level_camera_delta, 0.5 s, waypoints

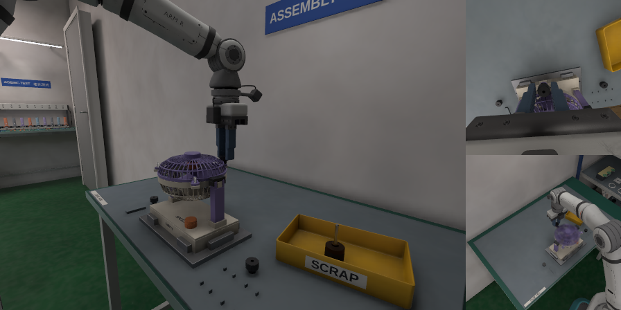R -17 106 557, -1 100 0, 59 0 -81, 26. Base. Camera 275, 0 19 98, 100 -1 0

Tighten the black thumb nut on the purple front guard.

R497500502500410500484
